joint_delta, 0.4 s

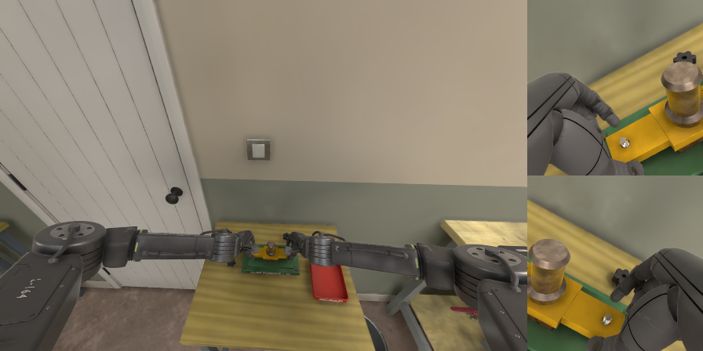R joints 67 39 -102 103 25 -48 99, 519 -71 64, 0 31 -95, 100 -1 0, 25, tips 13 13 104, 13 65 105, 6 37 63, -8 34 55, -18 32 50. L joints 72 36 -107 102 25 -47 104, 519 57 64, 0 -31 -95, -100 1 0, 25, tips 13 -13 104, 13 -65 106, 5 -37 62, -9 -34 55, -18 -33 50. Torso joints 757. Base. Camera 142 3 671, 81 3 -59, 4 -100 0

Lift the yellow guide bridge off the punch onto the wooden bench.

R487494499486485509505489t500505500i500494500m500500500r500500500l500500500 L492493491485485511512490t500495500i500509500m500500499r500500500l500500500 B500500500
